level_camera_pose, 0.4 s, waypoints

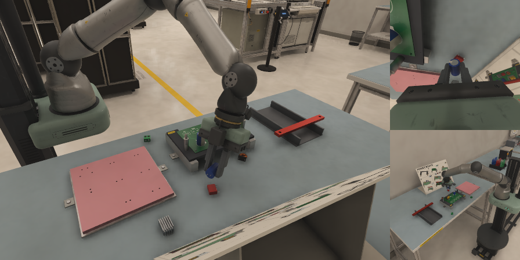R 57 404 418, -21 94 -28, 80 0 -60, 24. Base. Camera 460, 1 56 83, 100 -2 0
R514601355479594472580500440024 B500500500

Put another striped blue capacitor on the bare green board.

R515596359495598479597500477018
